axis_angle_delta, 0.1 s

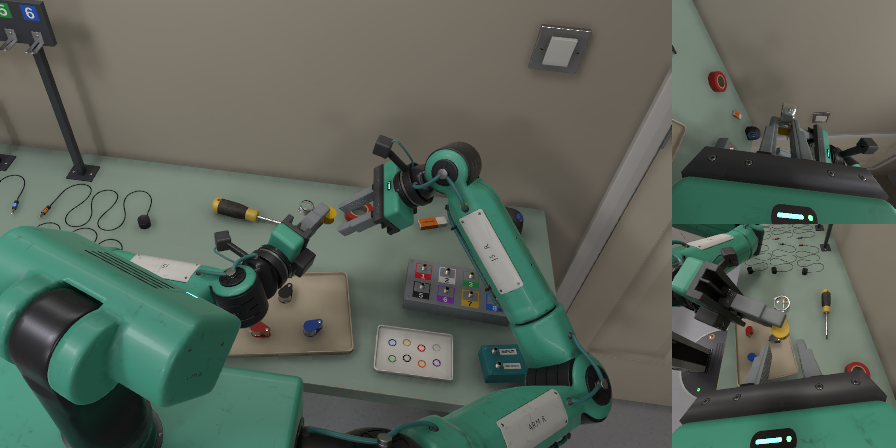R 549 -168 210, 1 74 -67, 99 9 11, 37. L 540 -122 215, 90 -43 -3, -8 -23 97, 17. Camera -154 -211 961, 67 6 -74, 13 -99 4

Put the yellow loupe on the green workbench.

right position: 0.0 0.4 0.1; rotation: 0.41 0.62 -0.67 0.6
left position: 0.0 0.0 0.0; gripper: 0.0
